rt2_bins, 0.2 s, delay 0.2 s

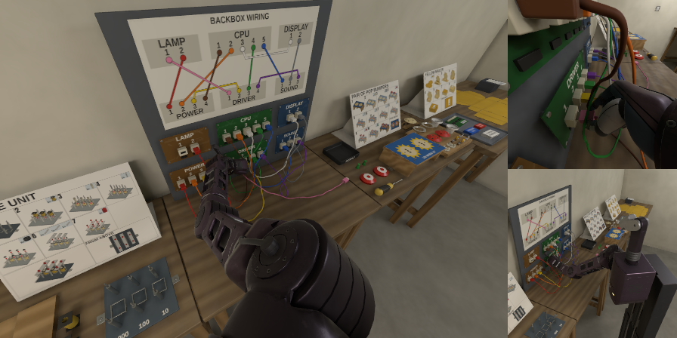R 431 -645 975, 45 -45 -77, -74 -67 -5, 5, tips 6 27 103, 13 52 106, 5 37 52, -8 36 47, -18 35 43. Base. Head -65 43. Camera 83 -77 1577, 31 -66 -68, -90 -43 0

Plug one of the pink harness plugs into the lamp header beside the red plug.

0 128 128 128 128 127 128 255 128 128 128 128 128 128 128 128 128 128 128 128 128 128 128 128 128 128 128 128
